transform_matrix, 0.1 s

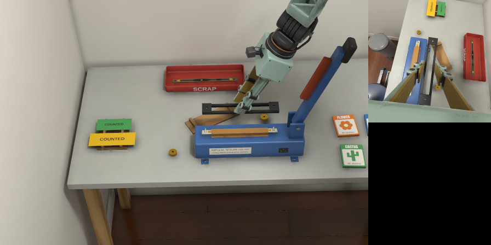R 462 -623 144, 43 -2 -90, -1 -100 2, 37. Base. Camera 553 740 1486, 5 -69 -72, -100 -1 -5
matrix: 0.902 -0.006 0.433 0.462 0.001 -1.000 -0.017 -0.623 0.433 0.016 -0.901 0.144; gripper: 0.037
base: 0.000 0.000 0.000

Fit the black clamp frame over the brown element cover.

matrix: 0.901 0.002 0.434 0.466 0.002 -1.000 0.001 -0.579 0.434 0.000 -0.901 0.138; gripper: 0.035
